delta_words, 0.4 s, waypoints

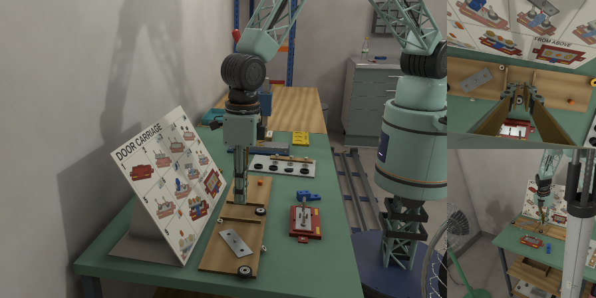R 45 475 875, -1 100 0, 20 0 98, 13. Base. Camera 1338, 0 36 93, 100 1 0

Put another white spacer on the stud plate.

R right 150 up 46 near 13 tipaway 0 close 5 B500500500
